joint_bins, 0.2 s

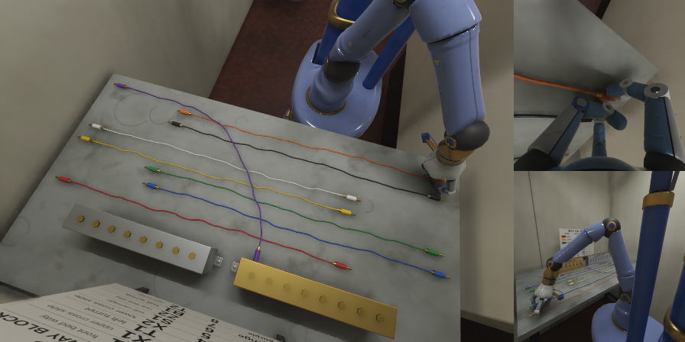R joints -14 15 36 118 11 34 -52, 322 367 3, -1 38 -93, -3 93 38, 29, tips 0 28 102, 17 10 133, -18 10 132. Torso joints 397. Base. Camera 706 -96 676, -34 -9 -94, -30 95 2

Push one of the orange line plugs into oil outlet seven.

127 130 128 129 127 126 128 53 128 127 126 128 128 128 128 128 128 128 128 128 128
